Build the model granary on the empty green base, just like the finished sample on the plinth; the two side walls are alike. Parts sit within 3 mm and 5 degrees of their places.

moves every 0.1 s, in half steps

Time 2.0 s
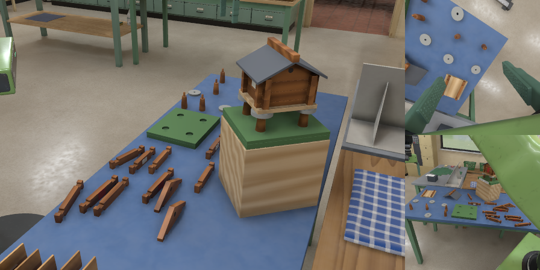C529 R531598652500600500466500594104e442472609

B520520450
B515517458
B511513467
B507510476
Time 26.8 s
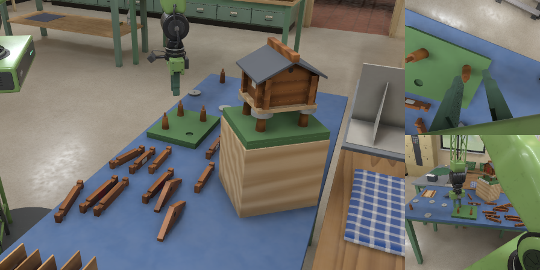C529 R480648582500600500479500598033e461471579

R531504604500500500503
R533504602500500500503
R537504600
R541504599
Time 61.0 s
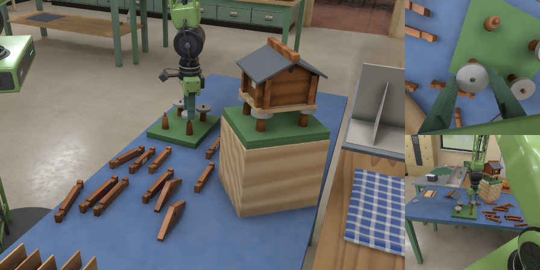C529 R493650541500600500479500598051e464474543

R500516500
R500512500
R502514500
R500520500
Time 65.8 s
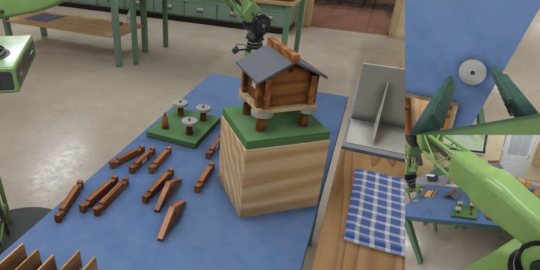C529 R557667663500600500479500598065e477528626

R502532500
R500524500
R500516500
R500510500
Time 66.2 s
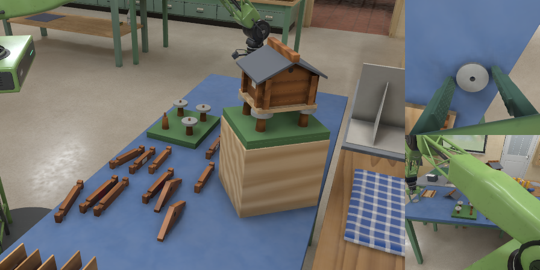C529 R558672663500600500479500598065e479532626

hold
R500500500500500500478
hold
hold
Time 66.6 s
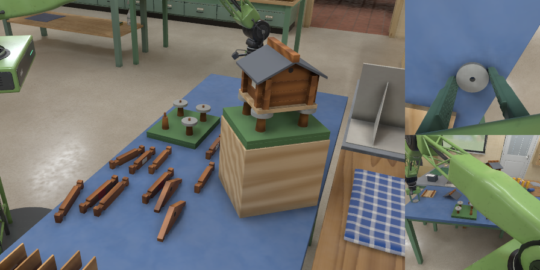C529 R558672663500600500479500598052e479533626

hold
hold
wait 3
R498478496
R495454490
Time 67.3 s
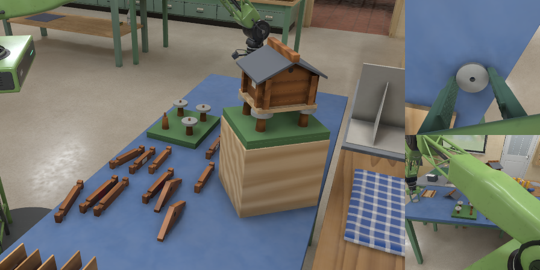C529 R558671663500600500479500598051e478531626

R484442471
R472448448
R461458425500500502500
R452470411
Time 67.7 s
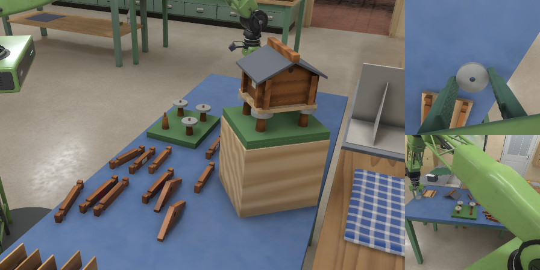C529 R552659652501600500479500598051e476516619

R449482403
R447484403
R447486401
R447486403
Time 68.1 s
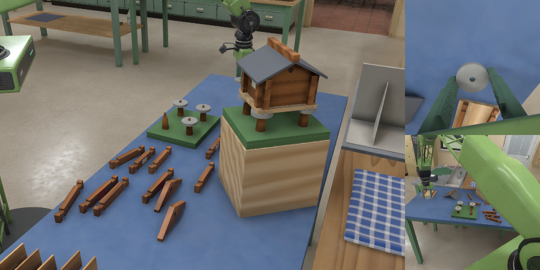C529 R541656631500600500479500598051e474502607

R445486404
R441486406
R439486408
R438486410
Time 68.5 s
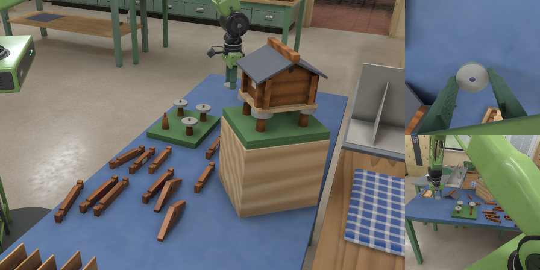C529 R529653610500600500479500598051e471491594

R436486414
R432486415
R430486417
R426486417
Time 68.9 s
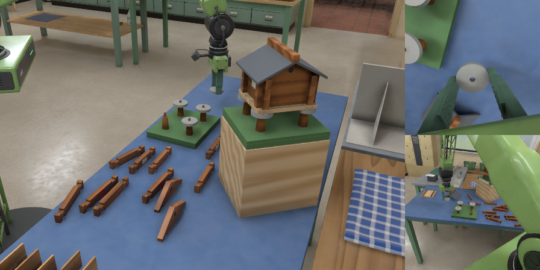C529 R514650591500600500479500598051e468481582

R424486421
R422486423
R421486425
R419488426
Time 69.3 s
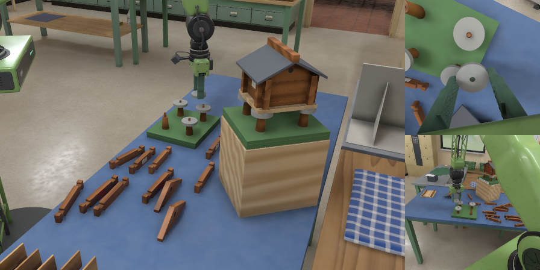C529 R498647574500600500479500598051e464473570

R419486426
R419488426
R421492429
R427498435
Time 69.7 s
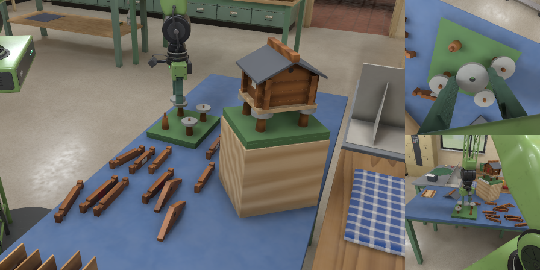C529 R480645557500600500479500598051e460468557

R446512452
R468522470
R487518489
R496506496
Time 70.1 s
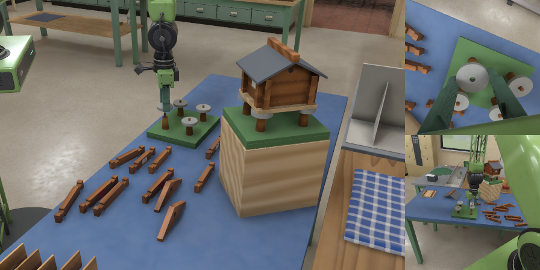C529 R472648550500600500479500598051e461470550

hold
hold
R500506500
R500514500
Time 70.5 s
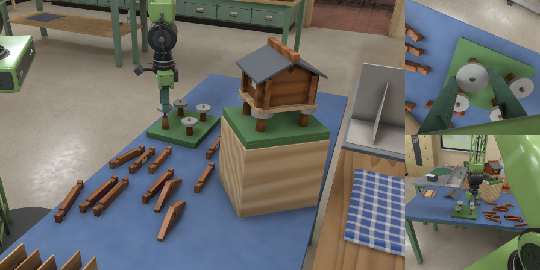C529 R472649550500600500479500598051e462470550

R502518500
R500516502
R500512502
R500514500
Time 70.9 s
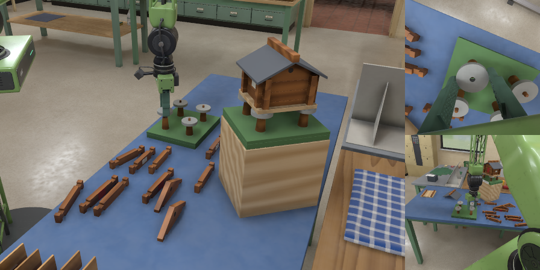C529 R472652550500600500479500598051e464473550

R500520498
R500526500
R500518500
R500508500
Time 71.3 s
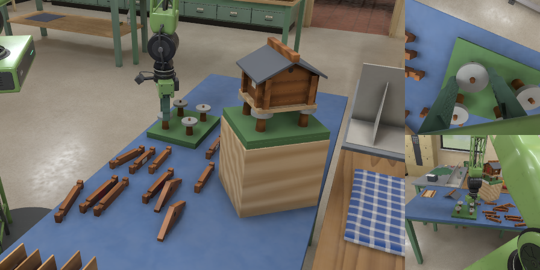C529 R472656550500600500479500598051e467477550

hold
hold
R500502500500500500510
hold
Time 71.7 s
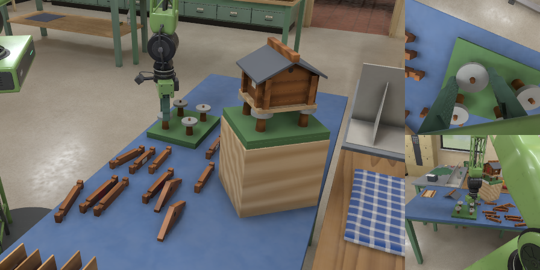C529 R472656550500600500479500598055e467477550

hold
hold
R500496500
R506480504
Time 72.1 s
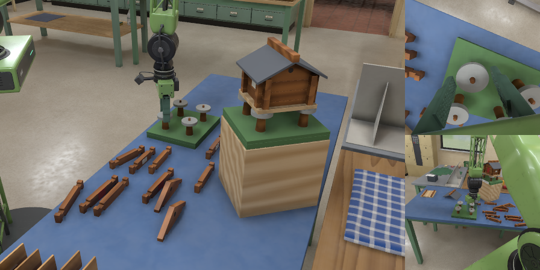C529 R472656550500600500479500598061e467477550

R515462507
R540458521500504500500
R566468533500508500500
R585484544500510500500
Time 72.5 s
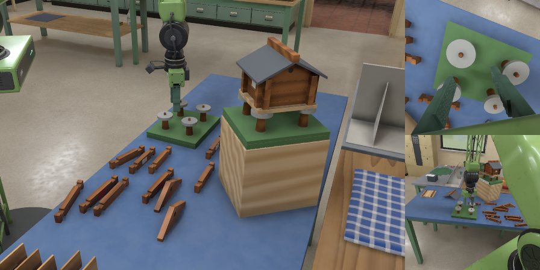C529 R483648556500600500483500599061e463471555

R594494550500510500496
R598502551500510500500
R600506551500510500491
R598506549500510498500
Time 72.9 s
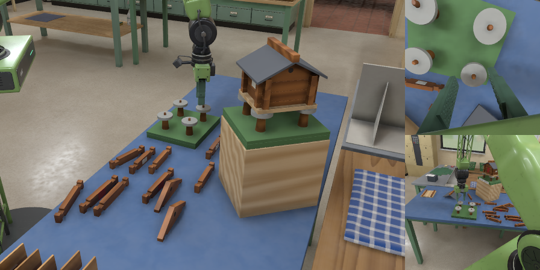C529 R504648567499600500491500600052e466475564

R598506551500510498495
R596506553500512498500
R596506555502512498496
R592504558502510500500
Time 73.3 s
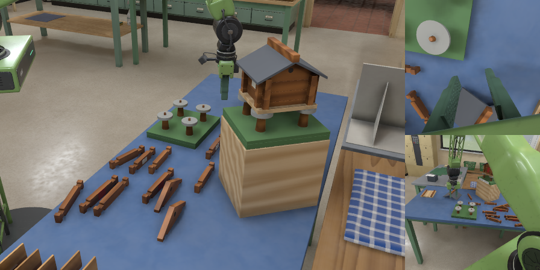C529 R525649579500600500499500600043e470483572

R592506560500510500495
R591506564500510498500
R589506564500510498495
R587506566500510498500
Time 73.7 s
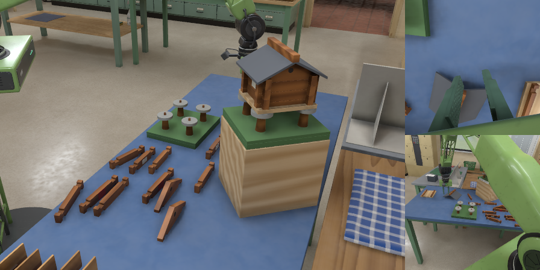C529 R544650593499600500507500600034e476493580

R587506568500510498495
R583506572502510498500
R581506572502512498496
R581508574500512500500
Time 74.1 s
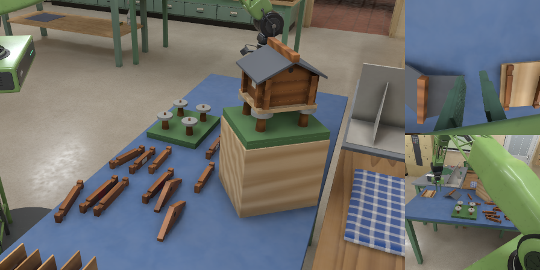C529 R562652609500600500515500599025e481506589

R580506579500510500500
R578506579500510498500
R576506579500510498500
R578510577502510498500
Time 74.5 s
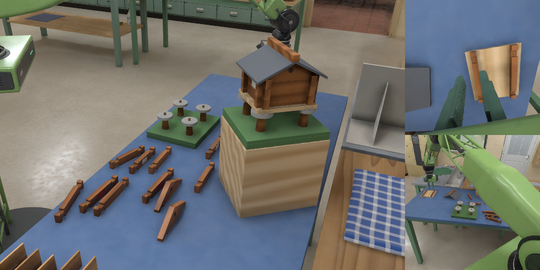C529 R579653627499600500523500597025e486523599

R576514577502510498500
R567522569500510498500
R560532560500508498500
R545542543500506498500
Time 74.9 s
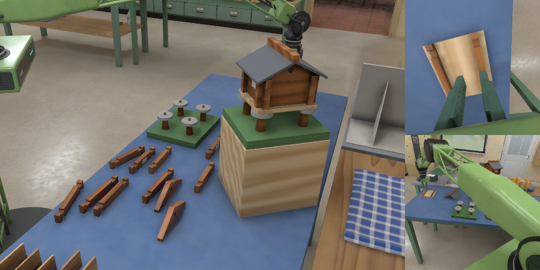C529 R592658641500600500529500596025e490549608

R526546526
R511534511
R504516502502500500500
hold
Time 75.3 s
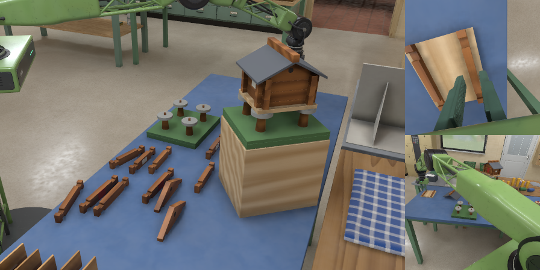C529 R595663643500600500530500595025e491561609

hold
hold
hold
R500516502
R500532502
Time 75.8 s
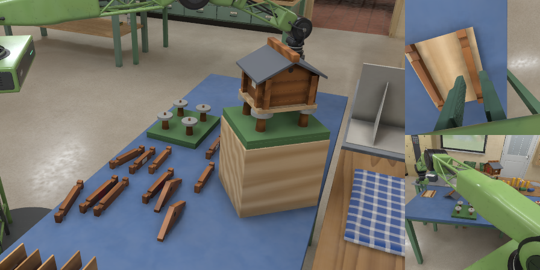C529 R595664644500600500530500595025e491562609

R500536502
R500524500
R500516500
R500512500
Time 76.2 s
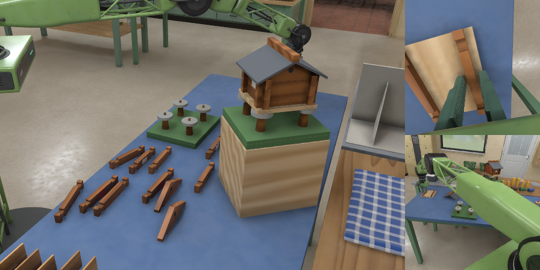C529 R595670644500600500530500595025e492567610

hold
hold
R502500500500500500475
hold
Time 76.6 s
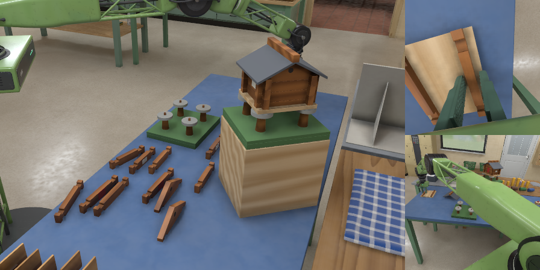C529 R595671644500600500530500595025e492568610

hold
hold
hold
hold
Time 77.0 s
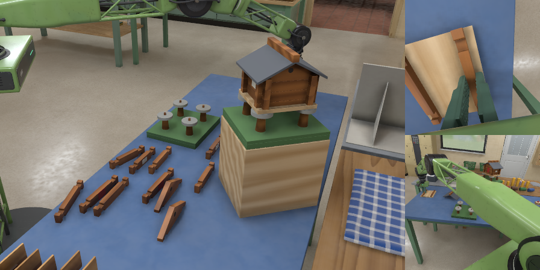C529 R595671644500600500530500595014e492568610

hold
hold
R496478498
R492454497500498500500
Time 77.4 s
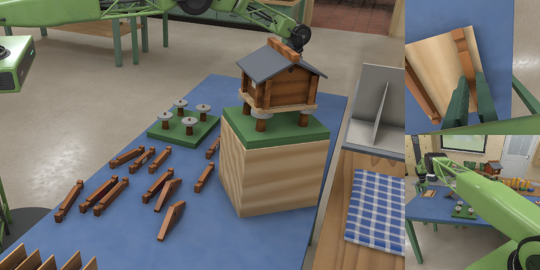C529 R594668644500600500530500595014e492566610

R473442488500492500500
R452450479498486500500
R436458470498480500500
R421466465500476500500
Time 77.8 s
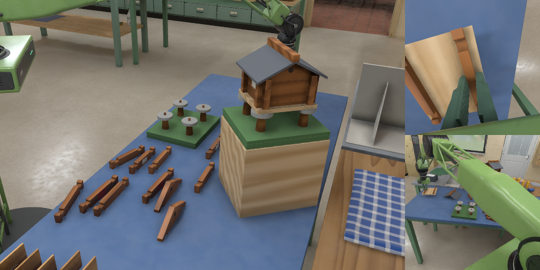C529 R583658639501600500518500598014e488541608

R411478460500472502500
R403480457498470502500
R401482457498468502500
R399484455500468502500
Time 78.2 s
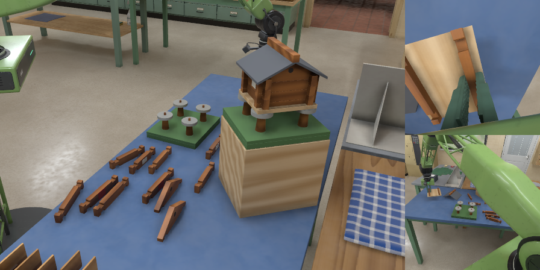C529 R562655629501600500495500600014e481516604

R400484453500468502500
R400484451498468502500
R402484449498468502500
R404484447498468502500
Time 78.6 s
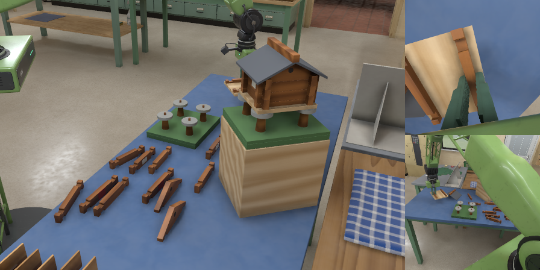C529 R541651618501600500471500596014e474498598

R408484442498466502500
R407484438500466502500
R409486436500468502500
R413486434498468502500
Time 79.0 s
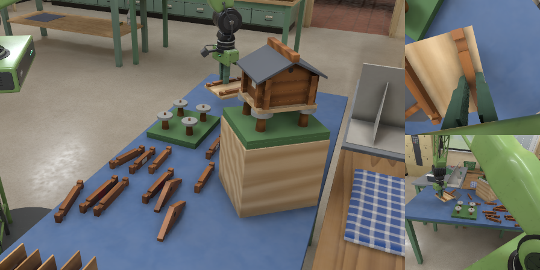C529 R521648604500600501449500586014e468485591

R415484432498468500500
R417484430500468500500
R417484428500468502500
R421486425498468502500
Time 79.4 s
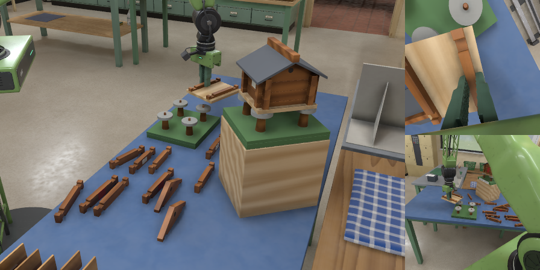C529 R503645588500600501429500571014e463475581

R420486423498468500500
R420484423500468500500
R422486423500468502500
R425492427498470502500
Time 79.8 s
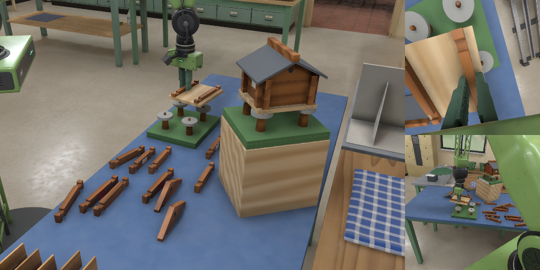C529 R486642571500600501414500551014e459467569

R436504438498476500500
R457516459500484500500
R476520478500490502500
R491512491
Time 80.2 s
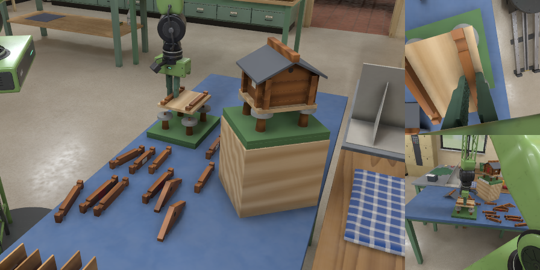C529 R478645563500600500409499541014e459468562

hold
hold
hold
hold
R500512500500500498500
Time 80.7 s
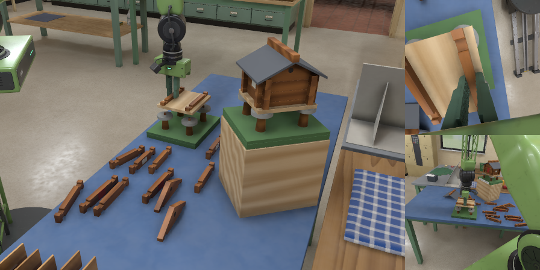C529 R478645563499600500409499541014e460468562

R500522500
R500526500
R500520500
R500516500
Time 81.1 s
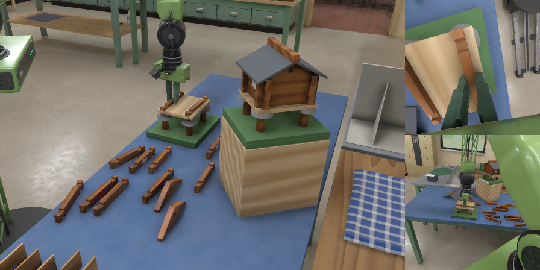C529 R478650563500600500409500541014e463472562

R500514500
R500512500
R500510500
hold
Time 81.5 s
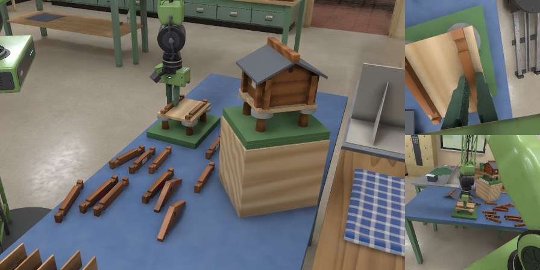C529 R478653563500600500409500541014e465475562

hold
hold
R502502500500500500510
R502502500500500500509
hold
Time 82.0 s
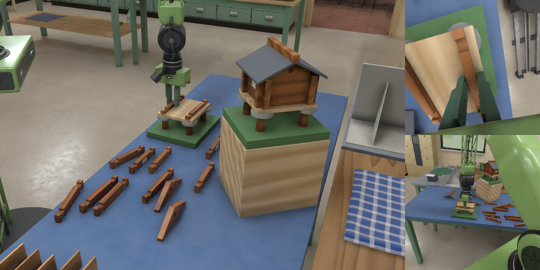C529 R478653563500600500409500541022e465475562

hold
R500490500
R500470500
R498442498
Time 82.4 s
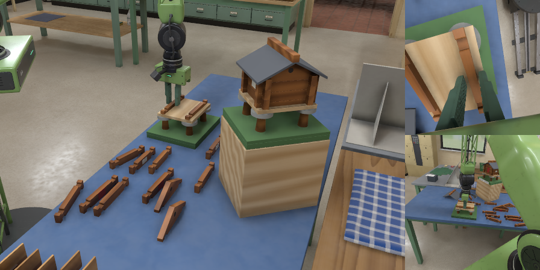C529 R478650563500600500409500541023e463472562

R496418494500502500500
R493404490500506500500
R489400487500512500500
R489402483500518500500
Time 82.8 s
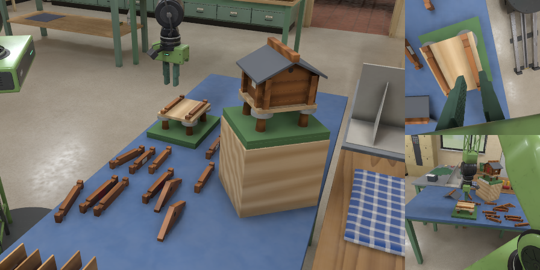C529 R477631561501600500411500546023e448455560

R486402479500522500500
R484404475500526502500
R482406473500528502500
R480408471500530500503
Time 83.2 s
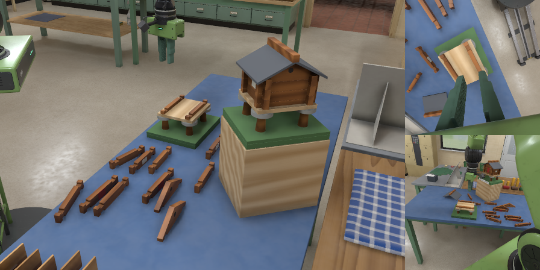C529 R474610556500600500421500562023e429440556

R478410467500532500503
R478414467500534502500
R480420467500534502500
R480422467500534500500
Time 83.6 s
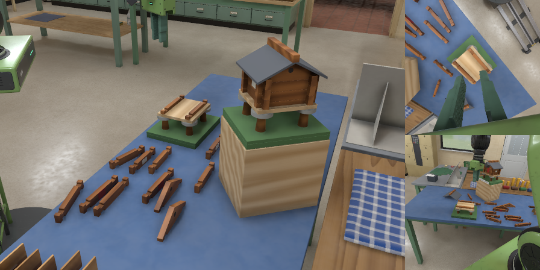C529 R469591549500600500439500579026e410428551

R478420467500534500500
R478422467500534500500
R478424469500534500500
R482432471498528502500
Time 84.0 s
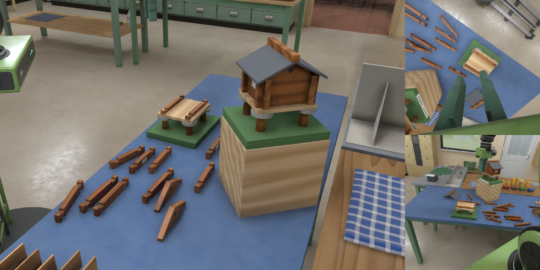C529 R464573542501600501462500592026e392419549

R486446477498520502500
R491466487500512500500
hold
hold
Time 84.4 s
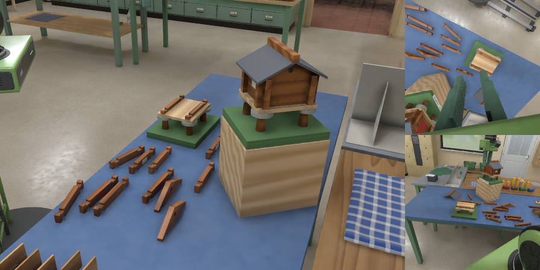C529 R462565538501600500471500596026e384416548

R502502500500500502500
hold
R500500500
R510510501
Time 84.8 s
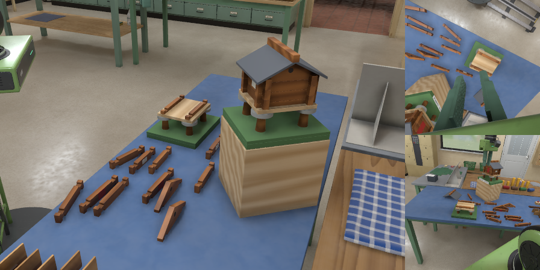C529 R462565538500600500471500596026e385417548

R526526504500502500500
R548548505500504500500
R567566507500506500500
R577576509500508500500
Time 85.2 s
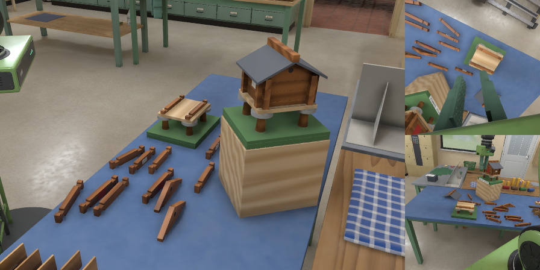C529 R471575539500600500474500597026e399422547

R579578511500508498500
R581578508500508498500
R581580508500506500500
R581582504500506500500
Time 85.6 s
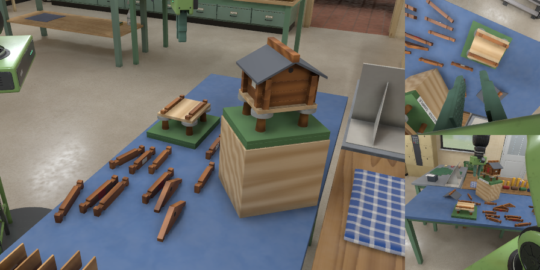C529 R489592542499600500479500598026e422435547

R578580501500508498500
R578578497500508498500
R580580494500508498500
R580580490500506498500
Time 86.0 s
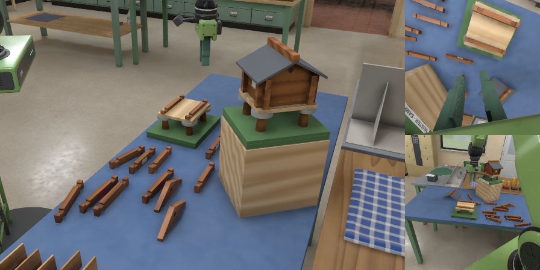C529 R506610541499600500485500599026e442450546

R577580487500506498500
R577580481500508498500
R577580477500508498500
R574578473500508498500
